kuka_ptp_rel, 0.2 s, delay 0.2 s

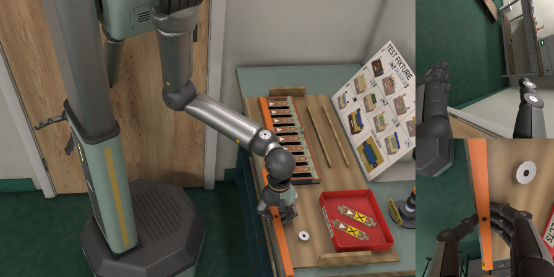R joints 2 -11 67 99 28 -85 -68, 222 -544 805, 9 -5 -99, 89 -45 10, 17, tips 0 -19 145, 23 16 147, 0 16 147, -23 16 146. L joints 5 -6 120 33 58 4 -150, -218 254 655, -87 -17 -47, -50 39 77, 126, tips 0 76 145, 23 -74 147, 0 -74 147, -23 -74 147. Torso joints 903. Base. Camera -353 -1021 1845, 39 58 -71, 85 -53 3

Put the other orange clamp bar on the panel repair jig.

R: PTP_REL {A1 -0.52, A2 0.14, A3 -0.68, A4 0.77, A5 0.26, A6 -0.80, A7 0.40}
R: GRIP(1.9)
